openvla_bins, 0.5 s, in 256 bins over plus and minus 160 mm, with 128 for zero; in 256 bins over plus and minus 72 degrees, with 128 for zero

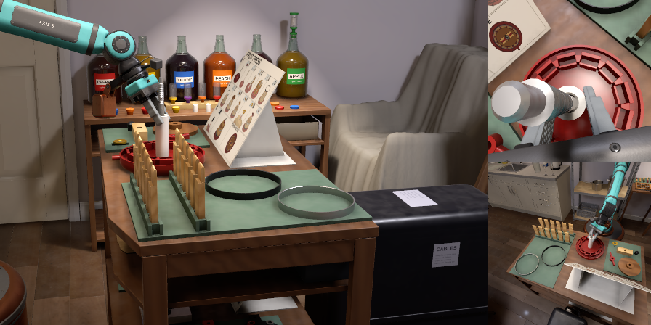R -225 -119 1922, 51 86 10, -30 28 -91, 35. Camera 594, 1 -95 -30

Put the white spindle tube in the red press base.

128 128 129 128 128 127 120
